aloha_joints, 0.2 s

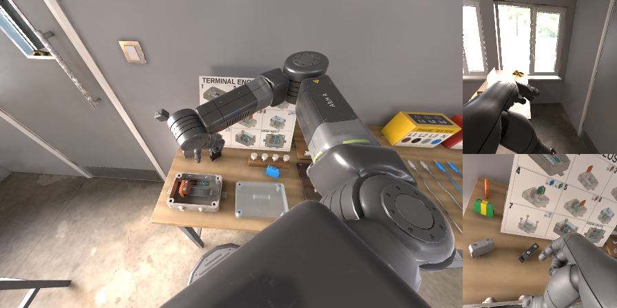R joints 97 35 -102 123 67 -104 153, 405 -151 127, 11 16 -98, 47 -88 -9, 41, tips 15 8 124, 15 85 126, 6 44 74, -10 41 64, -22 39 59. L joints 77 122 -30 139 75 -71 102, 294 444 448, 74 -9 -66, -40 -86 -33, 96, tips 15 12 123, 21 -106 124, 4 -106 125, -13 -107 122, -28 -104 102. Torso joints 348. Base. Head -32 50. Camera 58 -40 554, 53 -34 -78, -54 -84 1
[1.337, 2.126, -0.527, 2.433, 1.316, -1.240, 1.782, 1.00, 0.015, 0.012, 0.123, 0.021, -0.106, 0.124, 0.004, -0.106, 0.125, -0.013, -0.107, 0.122, -0.028, -0.104, 0.102, 1.695, 0.611, -1.780, 2.153, 1.167, -1.810, 2.667, 0.43, 0.015, 0.008, 0.124, 0.015, 0.085, 0.126, 0.006, 0.044, 0.074, -0.010, 0.041, 0.064, -0.022, 0.039, 0.059, 0.348, 0.000, 0.000, 0.000, -0.565, 0.881]

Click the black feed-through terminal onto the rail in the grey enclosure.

[1.337, 2.126, -0.524, 2.428, 1.319, -1.241, 1.777, 1.00, 0.015, 0.012, 0.123, 0.021, -0.106, 0.124, 0.004, -0.106, 0.125, -0.013, -0.107, 0.122, -0.028, -0.104, 0.102, 1.668, 0.710, -1.782, 2.026, 1.198, -1.778, 2.709, 0.45, 0.015, 0.007, 0.124, 0.015, 0.087, 0.125, 0.006, 0.044, 0.075, -0.010, 0.041, 0.066, -0.022, 0.039, 0.059, 0.346, 0.000, 0.000, 0.000, -0.564, 0.881]
